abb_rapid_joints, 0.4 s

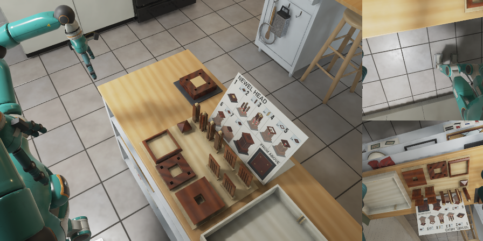R joints 162 53 -61 96 -40 115 -173, 209 -53 566, 26 0 -96, 0 100 0, 126, tips 0 -75 146, 12 74 147, -12 74 147. L joints 62 119 -31 96 -56 93 -81, 379 479 345, 15 -15 -98, -3 -99 14, 126, tips 0 75 145, 12 -74 147, -12 -74 147. Torso joints 451. Base. Camera 408 -520 1194, 21 56 -80, 93 -36 0
T_ROB_R: MoveAbsJ [162.0,53.3,-61.2,96.0,-39.8,115.1,-172.5], vmax, fine, tool0;
T_ROB_R: g_MoveTo 126.1;
T_ROB_R: Set_thumb [0.0,-74.9,145.6];
T_ROB_R: Set_index [11.5,73.6,146.7];
T_ROB_R: Set_middle [-11.5,73.6,146.7];
T_ROB_L: MoveAbsJ [61.5,119.3,-30.8,96.0,-55.7,93.0,-81.5], vmax, fine, tool0;
T_ROB_L: g_MoveTo 126.1;
T_ROB_L: Set_thumb [0.0,75.1,145.4];
T_ROB_L: Set_index [11.5,-74.1,146.5];
T_ROB_L: Set_middle [-11.5,-74.1,146.5];
Set_torso [450.8];
Set_base [0.0,0.0,0.0];

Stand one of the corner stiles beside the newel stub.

T_ROB_R: MoveAbsJ [162.0,53.3,-61.3,95.9,-39.8,115.2,-172.5], vmax, fine, tool0;
T_ROB_L: MoveAbsJ [72.1,111.1,-45.1,94.6,-62.5,92.5,-90.0], vmax, fine, tool0;
